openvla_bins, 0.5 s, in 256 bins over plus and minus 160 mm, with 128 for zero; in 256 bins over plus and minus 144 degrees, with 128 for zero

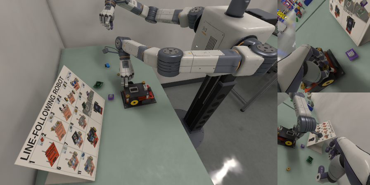R -178 -382 847, -8 89 46, -10 45 -89, 27, tips 17 18 106, 16 76 107, 6 44 74, -10 40 66, -22 39 59. L -85 -56 817, -2 69 72, -17 -71 68, 12, tips 14 -33 124, 24 -59 126, 6 -61 125, -10 -43 56, -22 -42 51. Base. Camera 657, 4 -68 -73

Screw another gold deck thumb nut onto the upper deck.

128 128 128 128 128 128 72 128 128 128 128 128 128 128 128 128 128 128 128 128 128 128 127 131 131 127 161 164 0 129 122 126 128 131 127 128 131 127 128 128 128 128 128 128 128 128 128
